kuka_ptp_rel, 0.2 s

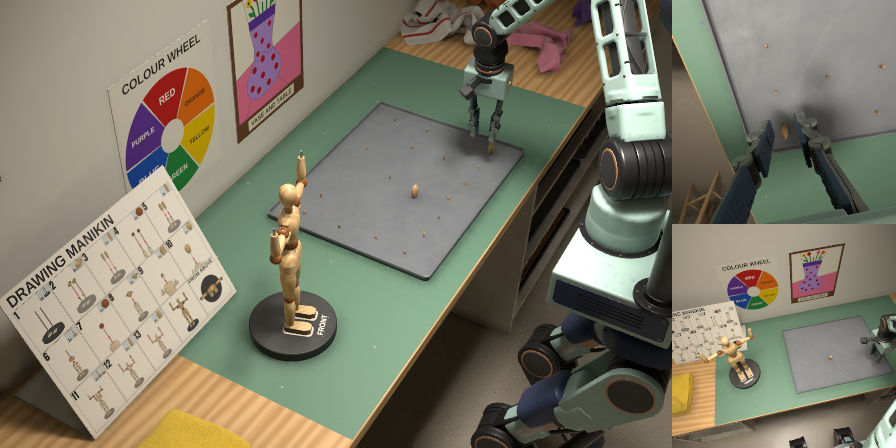R joints 52 39 21 104 -31 38 74, 431 -324 103, 1 -13 -99, 100 8 0, 29. Torso joints 331. Base. Camera -173 1364 1339, 38 -65 -65, -86 -51 0

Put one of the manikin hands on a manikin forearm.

PTP_REL {A1 0.67, A2 2.87, A3 -1.95, A4 -3.65, A5 0.55, A6 0.54, A7 0.12}
